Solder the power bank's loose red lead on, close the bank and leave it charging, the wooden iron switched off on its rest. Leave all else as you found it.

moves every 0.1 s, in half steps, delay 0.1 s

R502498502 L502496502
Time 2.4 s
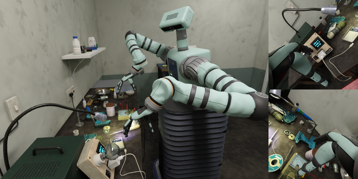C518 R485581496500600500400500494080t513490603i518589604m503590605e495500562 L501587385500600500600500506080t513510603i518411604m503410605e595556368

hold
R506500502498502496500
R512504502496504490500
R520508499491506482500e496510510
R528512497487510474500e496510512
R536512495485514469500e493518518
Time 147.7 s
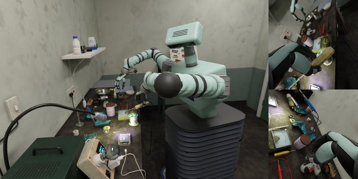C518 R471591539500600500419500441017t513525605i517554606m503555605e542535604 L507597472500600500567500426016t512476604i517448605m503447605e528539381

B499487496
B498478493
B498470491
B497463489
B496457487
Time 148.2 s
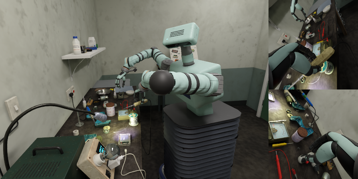C518 R471591552500600500418500443017t513525605i517554606m503555605e543535614 L504597485500600501565500424016t512476604i517448605m503447605e524539392

B496451485
B496445483
B495440482
B495437481
B495434479
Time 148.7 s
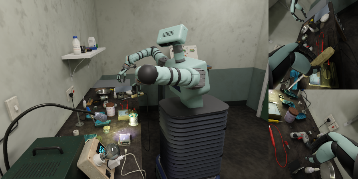C518 R470591590500600500415500448017t513525605i517554606m503555605e546535645 L500597520500600500561500421016t512476604i517448605m503447605e514539424

B494431479
B494430479
B494430479
B494431478
B494432479
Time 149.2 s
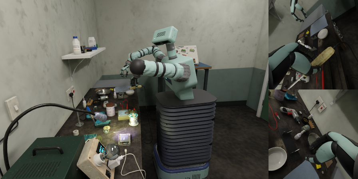C518 R474591638500600500411500455017t513525605i517554606m503555605e554535686 L498597566500600500554500416016t512476604i517448605m503447605e504539469

B495435480
B495438481
B495443483
B496448484
B497453486
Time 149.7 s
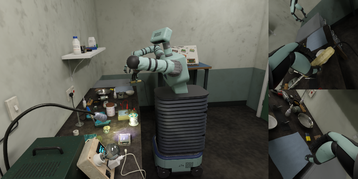C518 R480591681500600499408500462017t513525605i517554606m503555605e564535724 L499597607500600500548500412016t512476604i517448605m503447605e498539511

B497460488
B497467490
B498475492
B499482495
B499490497
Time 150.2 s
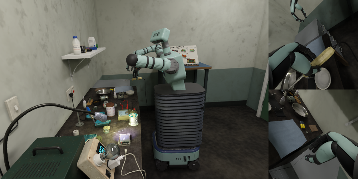C518 R485591704500600499406500466017t513525605i517554606m503555605e571535746 L501597630500600500544500410016t512476604i517448605m503447605e496539535

hold
hold
hold
hold
hold
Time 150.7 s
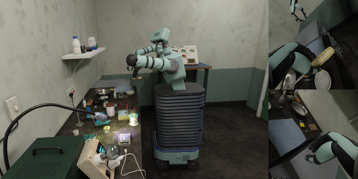C518 R486591705500600500406500466017t513525605i517554606m503555605e572535748 L501597631500600500544500410016t512476604i517448605m503447605e496539539

hold
hold
hold
hold
hold
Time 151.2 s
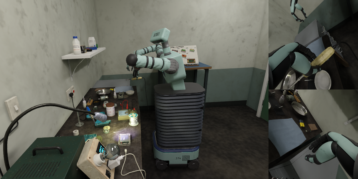C518 R486591706500600500406500466017t513525605i517554606m503555605e572535748 L501597631500600500544500410016t512476604i517448605m503447605e496539539

hold
hold
hold
hold
hold
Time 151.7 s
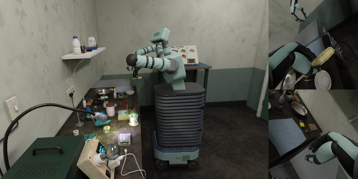C518 R486591706500600500406500466017t513525605i517554606m503555605e572535748 L501597631500600500544500410016t512476604i517448605m503447605e496539539

hold
hold
Lt504474490i499517493
hold
hold
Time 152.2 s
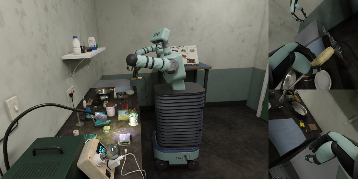C518 R486591706500600500406500466017t513525605i517554606m503555605e572535748 L501597631500600500544500410016t512476604i517448605m503448605e496539539

hold
hold
hold
hold
hold
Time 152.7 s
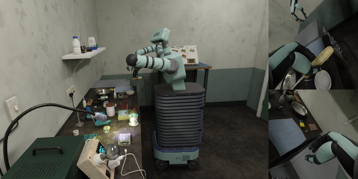C518 R486591706500600500406500466017t513525605i517554606m503555605e572535748 L501597631500600500544500410016t513477604i516448605m503448605e496539539

hold
L486498497500484500500t502474490m501508497
L470502493500470500500
L464502491500464500500
L464502491500464502500
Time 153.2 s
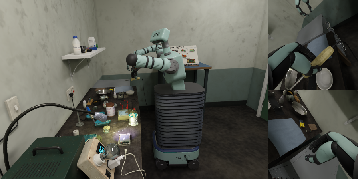C518 R486591706500600500406500466017t513525605i517554606m503555605e572535748 L496598631501600500557500418016t512476604i516448605m503448605e496539539

L466502491500464502500
L466502491500464500500
L464502491500464500500
L464504491500464502500
L464504491500464502500
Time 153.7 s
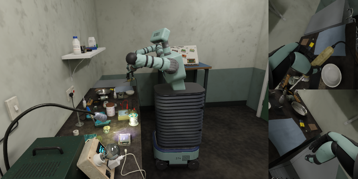C518 R486591706500600500406500466017t513525605i517554606m503555605e572535748 L486600629501600500581500442016t512476604i516448605m504448605e496537542

L462504489500464500500
L462504489500464500500t501474490
L459506488502464502500
L457510486502464502500
L455512484500466500500
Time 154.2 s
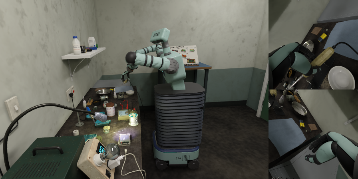C518 R486591706500600500406500466017t513525605i517554606m503555605e572535748 L474602626500600501596500473016t511476604i516448605m504447605e495536547

L453516480500466500500
L453522478502466502500
L465532479502472502500
L477542479502482502500
L489548480
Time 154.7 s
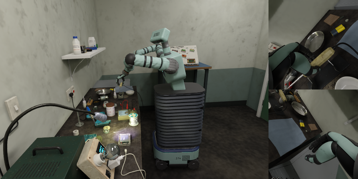C518 R486591706500600500406500466017t513525605i517554606m503555605e572535748 L463610621500600502600500502016t510476604i516448605m504447606e494539550

L499544484500498500500
L504526490
hold
hold
hold
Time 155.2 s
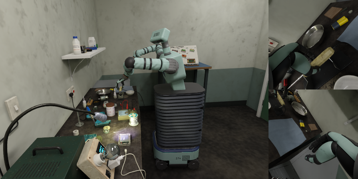C518 R486591706500600500406500466017t513525605i517554606m503555605e572535748 L462618618500600502600500504016t510476604i516448605m504447606e493546549

Lt504475490
hold
hold
L502508500500498502500
L502524502500496502500
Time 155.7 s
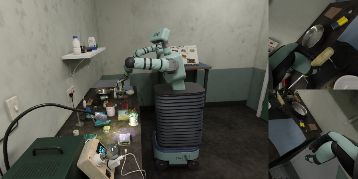C518 R486591706500600500406500466017t513525605i517554606m503555605e572535748 L462618619500600502600500504016t511476604i516448605m504447606e493546549

L500532504498496500500
L500530502498496500500
L502522500
L502514498
L502508498
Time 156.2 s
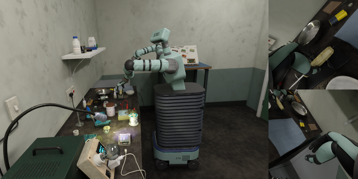C518 R486591706500600500406500466017t513525605i517554606m503555605e572535748 L461627619500600501600500507016t511476604i516448605m504447606e492551552

L502506498
L502508498
hold
Lt505474490i501516493
hold
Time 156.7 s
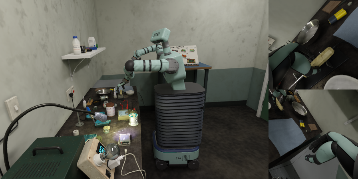C518 R486591706500600500406500466017t513525605i517554606m503555605e572535748 L462628620499600501600501507016t510477604i516449605m504448605e492552553

hold
Li500514494m500507497
hold
hold
L500498498
hold
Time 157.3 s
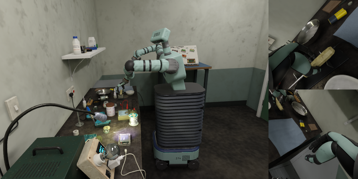C518 R486591706500600500406500466017t513525605i517554606m503555605e572535748 L462628619500600501600500507016t511478604i519450604m504448605e491552553

hold
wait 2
L502496498
hold
Lt505472489i498514495
hold
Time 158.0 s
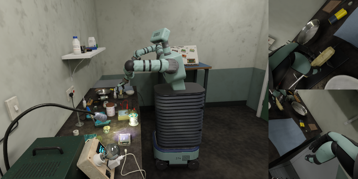C518 R486591706500600500406500466017t513525605i517554606m503555605e572535748 L461628619500600501600500507016t512478604i519449604m504448605e491552552

hold
hold
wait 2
Lt504479493i500512495m500506497
Lt501493498i500504498m500502499
Lt500501500i500499500m500499500
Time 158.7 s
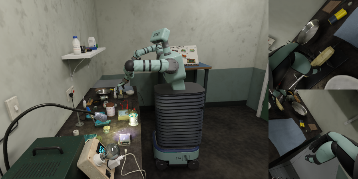C518 R486591706500600500406500466017t513525605i517554606m503555605e572535748 L462627619500600501600500507016t512477604i517448605m503447605e492552552

Lt500501500m500499500
Lt500501500i500498500m500498500
Lt500502500i500498500m500497500
Lt501505500i500494500m500494500
Lt501509500i500490500m500491500
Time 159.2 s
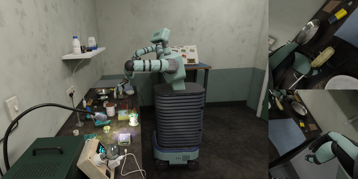C518 R486591706500600500406500466017t513525605i517554606m503555605e572535748 L461627619500600501600500507022t511480604i517446605m503445605e492552552

Lt501506500
Lt500502500
hold
Lt500499500
hold
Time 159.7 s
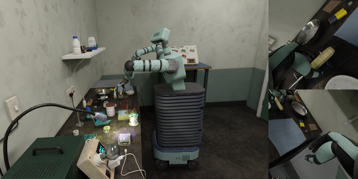C518 R486591706500600500406500466017t513525605i517554606m503555605e572535748 L461627619500600501600500507037t512486604i517436605m503436605e492552552

hold
hold
hold
L502496498
L502490500
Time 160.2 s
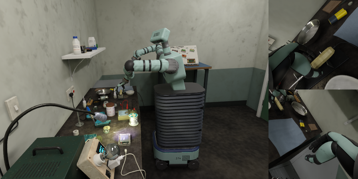C518 R486591706500600500406500466017t513525605i517554606m503555605e572535748 L461627619500600501600500507037t512486604i517436605m503436605e492552552

L502480500
L502470500
L504460498
L508438498
L512418498i500499500m500499500
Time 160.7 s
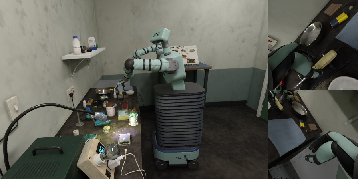C518 R486591706500600500406500466017t513525605i517554606m503555605e572535748 L462622619499600501600500507037t512486604i517436605m503436605e492548552

L516410491500502500500t500501500
L519414481500506500500t500503500i500497500m500497500
L528434455500518500500t500504500i500496500m500496500
L537456428500530500500t500503500i500498500m500498500
L541476412498534498500t500507500i500493500m500493500
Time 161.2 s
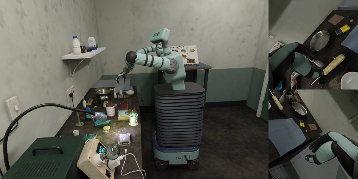C518 R486591706500600499406500466017t513525605i517554606m503555605e572535748 L466601615499600502600501501042t512488604i518433605m503433605e496535542

L541486410498536498500t500502500i500498500m500498500
L541488410498536498500t500507500i500493500m500493500
L541490410498536498500t501502500i500499500m500499500
L541490410500538498500t501507500i500493500m500493500
L540490408500538500500t500502500i500498500m500498500
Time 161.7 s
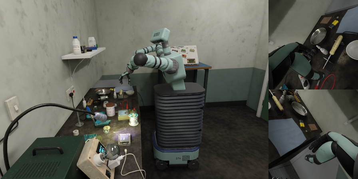C518 R486591706500600499406500466017t513525605i517554606m503555605e572535748 L477596591500600501595501468055t512494604i518427605m503427605e512535511

L540490408498536500500t500507500i500493500m500493500
L539490416498534498500t500510500i500490500m500490500
L524492447500522498500t500510500
hold
hold
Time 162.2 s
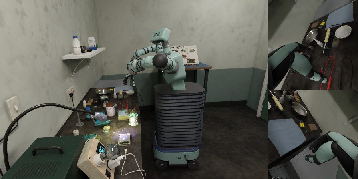C518 R486591705500600500406500466017t513525605i517554606m503555605e572535748 L487594571499600501581501441077t513505605i518415605m503416606e539536492

hold
hold
hold
L504498498
L504498498
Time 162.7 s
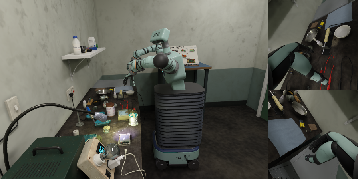C518 R486591706500600500406500466017t513525605i517554606m503555605e572535748 L487594570500600500580500441080t513508604i518414605m503414606e540536492

hold
L502498498
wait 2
B500502501
B500507502
B501515504
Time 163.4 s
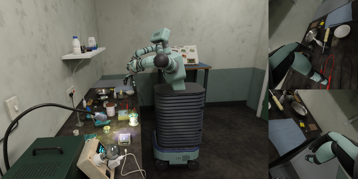C518 R486591705500600500406500466017t513525605i517554606m503555605e572535748 L487594570500600500580500441080t513508604i518414605m503414606e540536491

B502523507
B502531510
B502538512
B502545513
B502551515
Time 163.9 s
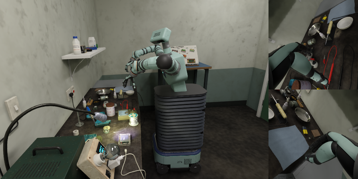C518 R482591688500600500407500463017t513525605i517554606m503555605e566535733 L487595552500600500582500443080t513508604i518414605m503414606e543536475

B503556517
B503560519
B503564520
B503567521
B503569521
